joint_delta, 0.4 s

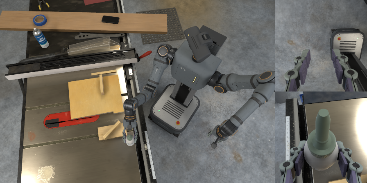R joints 49 -10 90 15 -96 -22, 688 -65 162, 60 42 -68, 57 -82 0, 51. L joints 4 145 112 143 -76 13, 402 338 228, 0 0 -100, 0 -100 0, 40. Torso joints 616. Camera 885 128 1460, -34 -24 -91, -58 81 0

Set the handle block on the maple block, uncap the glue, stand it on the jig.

R499503502503499500494 L508485502496497503500
